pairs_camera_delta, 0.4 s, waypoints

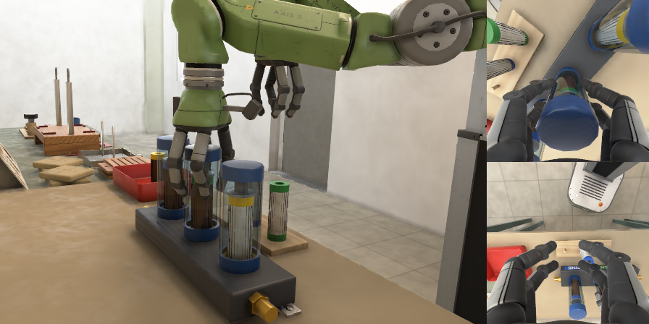R 65 -107 885, -3 98 21, 53 19 -83, 33, tips 18 -24 146, 18 24 146, -18 24 146, -18 -24 147. L -63 37 667, -3 98 21, -38 18 -90, 35, tips 19 25 145, 18 -26 145, -18 -26 145, -18 27 145. Base. Camera 300, 3 -98 -21

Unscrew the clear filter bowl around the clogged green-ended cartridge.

R: position x=+0 y=+0 z=+0 rotation rx=+0.0 ry=-0.4 rz=-0.1 grip=+1 thumb thumb_x=+0 thumb_y=+1 thumb_z=+0 index index_x=+0 index_y=+0 index_z=+0 middle middle_x=+0 middle_y=-1 middle_z=+0 ring ring_x=+0 ring_y=+0 ring_z=+0 | L: position x=+0 y=-2 z=-1 rotation rx=+1.5 ry=-50.7 rz=-10.8 grip=-15 thumb thumb_x=-1 thumb_y=-38 thumb_z=-21 index index_x=+0 index_y=+52 index_z=-35 middle middle_x=+0 middle_y=+53 middle_z=-35 ring ring_x=+0 ring_y=-54 ring_z=-36 | base forward=+0 left=+0 turn_left=+0.0
